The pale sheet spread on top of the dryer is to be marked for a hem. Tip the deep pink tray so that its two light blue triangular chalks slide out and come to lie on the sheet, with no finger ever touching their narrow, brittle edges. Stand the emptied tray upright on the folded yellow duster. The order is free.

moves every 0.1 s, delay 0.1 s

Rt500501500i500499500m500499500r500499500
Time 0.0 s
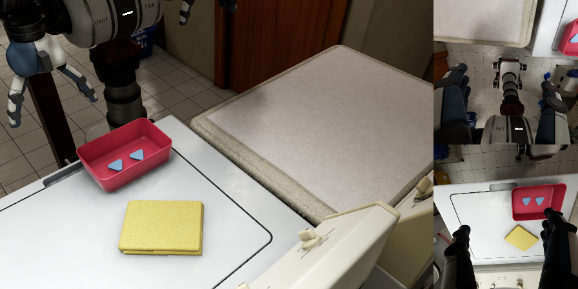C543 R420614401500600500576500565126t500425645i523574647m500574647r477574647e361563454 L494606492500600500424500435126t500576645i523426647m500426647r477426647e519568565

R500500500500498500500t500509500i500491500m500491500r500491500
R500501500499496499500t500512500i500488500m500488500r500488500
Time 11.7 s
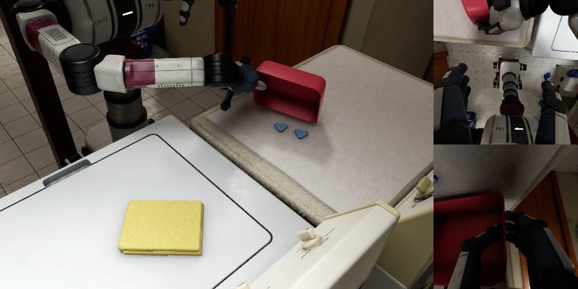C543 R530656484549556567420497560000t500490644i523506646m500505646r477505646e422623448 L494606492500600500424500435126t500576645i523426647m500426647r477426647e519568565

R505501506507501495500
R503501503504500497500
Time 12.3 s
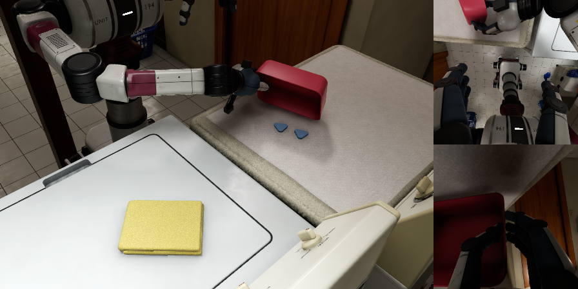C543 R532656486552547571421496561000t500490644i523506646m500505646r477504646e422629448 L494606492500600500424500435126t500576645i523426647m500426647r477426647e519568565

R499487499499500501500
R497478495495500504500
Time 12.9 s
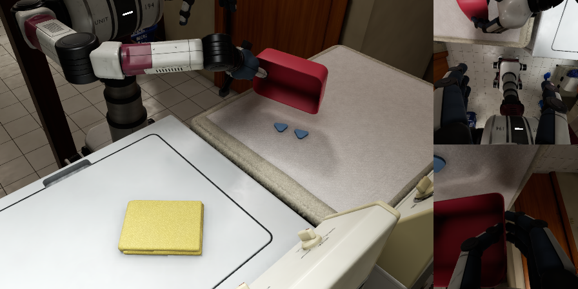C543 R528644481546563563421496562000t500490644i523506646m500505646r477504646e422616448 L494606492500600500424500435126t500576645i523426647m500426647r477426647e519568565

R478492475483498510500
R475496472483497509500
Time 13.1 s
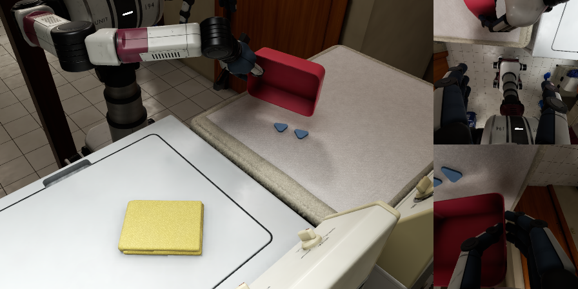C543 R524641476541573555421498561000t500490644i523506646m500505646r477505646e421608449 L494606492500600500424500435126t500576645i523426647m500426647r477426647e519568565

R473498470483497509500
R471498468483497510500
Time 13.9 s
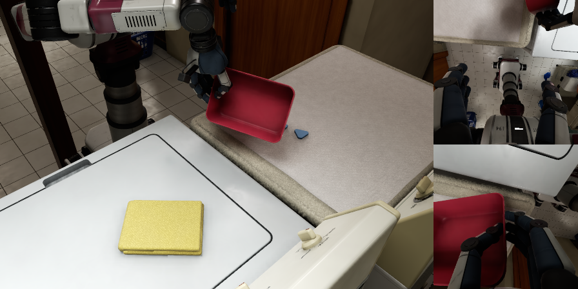C543 R498639446513598512415505552000t500490644i523506646m500505646r477505646e412591448 L494606492500600500424500435126t500576645i523426647m500426647r477426647e519568565

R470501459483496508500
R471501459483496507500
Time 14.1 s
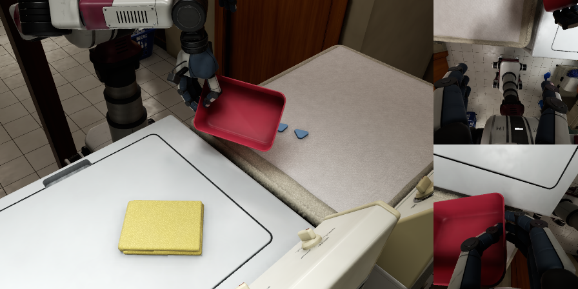C543 R491639437507600500413506549000t500490644i523506646m500505646r477505646e409588447 L494606492500600500424500435126t500576645i523426647m500426647r477426647e519568565

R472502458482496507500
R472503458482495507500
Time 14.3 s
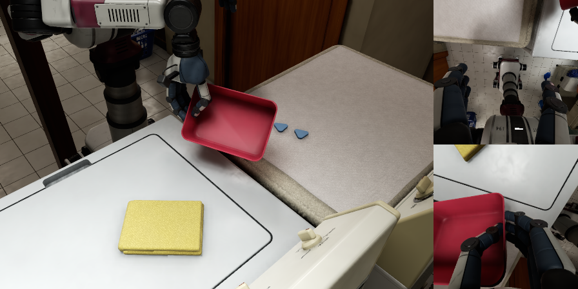C543 R484640427502599487411508546000t500490644i523506646m500505646r477505646e405586446 L494606492500600500424500435126t500576645i523426647m500426647r477426647e519568565

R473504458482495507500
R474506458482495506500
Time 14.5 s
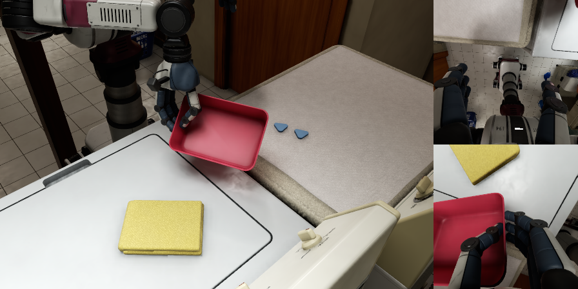C543 R478640418498597474409509541000t500490644i523506646m500505646r477505646e402585445 L494606492500600500424500435126t500576645i523426647m500426647r477426647e519568565

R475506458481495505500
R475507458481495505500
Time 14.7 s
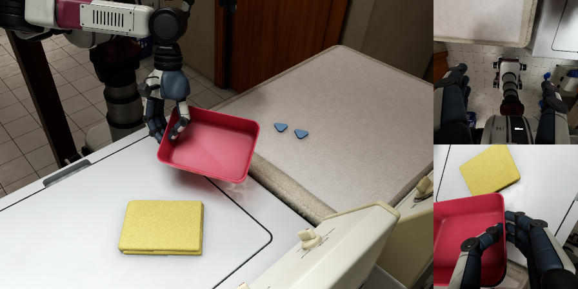C543 R472642408495592461407510536000t500490644i523505646m500505646r477505646e398584444 L494606492500600500424500435126t500576645i523426647m500426647r477426647e519568565

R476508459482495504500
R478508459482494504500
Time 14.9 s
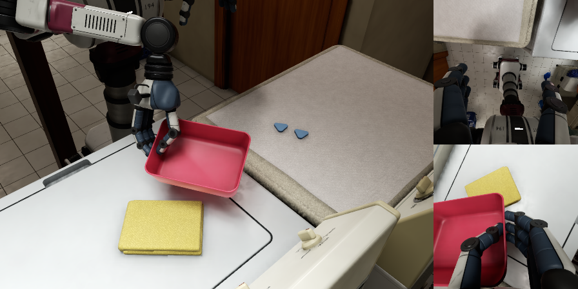C543 R467643399493586449406511531000t500490644i523505646m500505646r477505646e394583443 L494606492500600500424500435126t500576645i523426647m500426647r477426647e519568565

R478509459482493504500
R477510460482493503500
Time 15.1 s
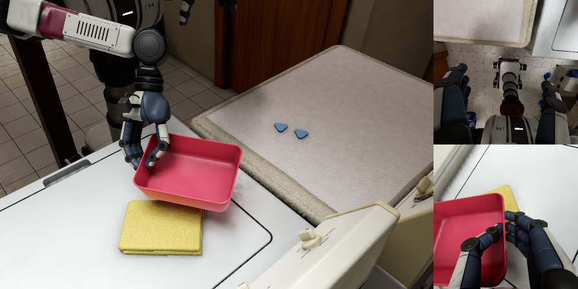C543 R462645390493578438404512525000t500490644i523505646m500505646r477505646e390584442 L494606492500600500424500435126t500576645i523426647m500426647r477426647e519568565

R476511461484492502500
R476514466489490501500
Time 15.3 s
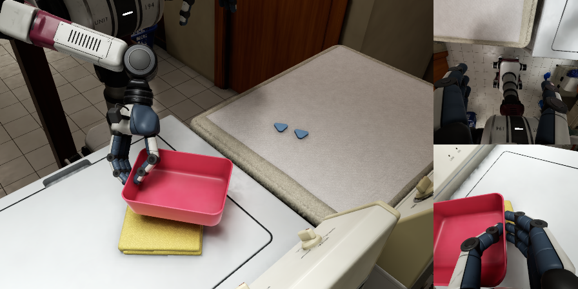C543 R457647381495569428402512518000t500490644i523505646m500505646r477505646e386584440 L494606492500600500424500435126t500576645i523426647m500426647r477426647e519568565

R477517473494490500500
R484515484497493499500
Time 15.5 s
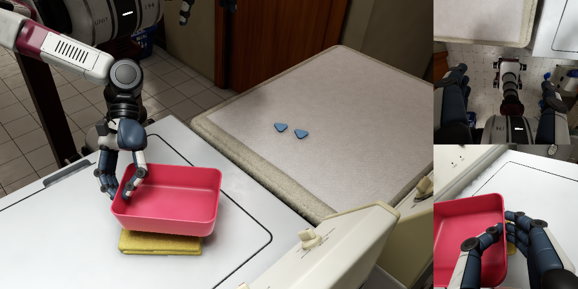C543 R452650373500564423401513510000t500490644i523505646m500505646r477505646e381586438 L494606492500600500424500435126t500576645i523426647m500426647r477426647e519568565

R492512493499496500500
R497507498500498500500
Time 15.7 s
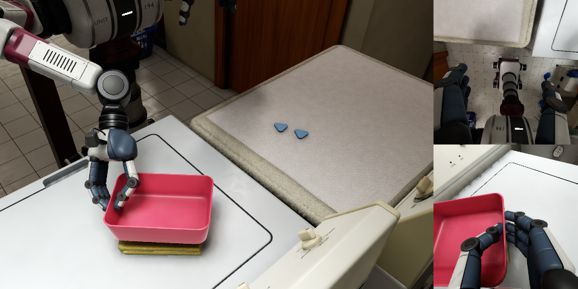C543 R449653370504563422401513505000t500490644i523505646m500505646r477505646e376588437 L494606492500600500424500435126t500576645i523426647m500426647r477426647e519568565

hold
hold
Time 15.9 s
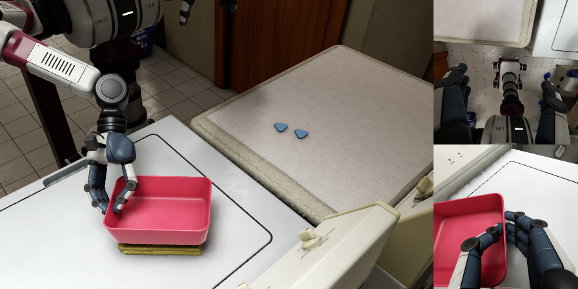C543 R448654370505563422401513504000t500490644i523505646m500505646r477505646e375589436 L494606492500600500424500435126t500576645i523426647m500426647r477426647e519568565

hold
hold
